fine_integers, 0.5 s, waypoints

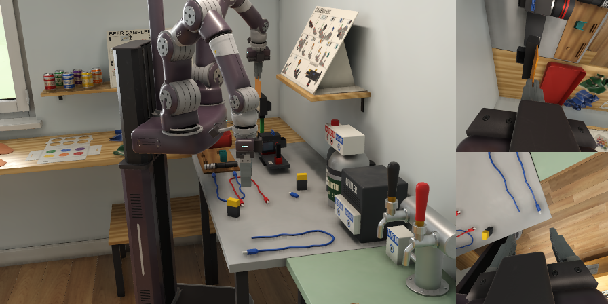R 292 -367 228, 0 1 -100, 12 -99 -1, 71. L 202 547 355, -7 20 -98, -94 -34 0, 2. Base. Camera 526 -1746 766, -19 93 -31, 98 19 -4
29183,-36711,22832,-31299,-1904,40,7099,20182,54688,35491,-24650,17241,2669,203,0,0,0

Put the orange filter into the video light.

29083,-36696,22869,-31300,-1904,32,7099,20201,54637,34456,-24772,17065,2676,339,16,-11,-4
